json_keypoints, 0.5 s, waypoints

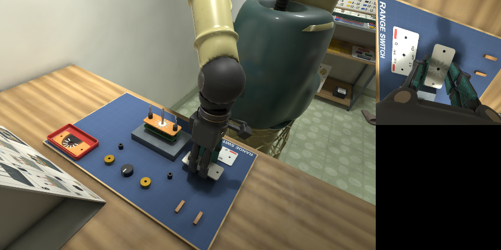R 601 154 856, 0 0 -100, 98 20 0, 43. Camera 927 346 1291, -59 -47 -65, -68 73 10
{"arm": {"points": [601.1, 154.1, 975.8, 570.5, 147.8, 855.7, 632.2, 160.5, 855.8]}}

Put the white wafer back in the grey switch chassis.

{"arm": {"points": [601.4, 110.5, 1075.8, 574.9, 105.0, 955.8, 627.8, 115.9, 955.8]}}
